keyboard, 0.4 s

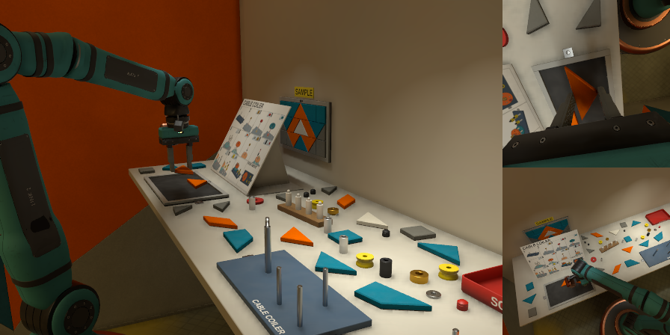R -220 291 1356, 1 100 -1, -92 0 -39, 42. Camera 389, -1 22 98, 100 3 0

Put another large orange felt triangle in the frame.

> a32 f51 w30 e1 x3
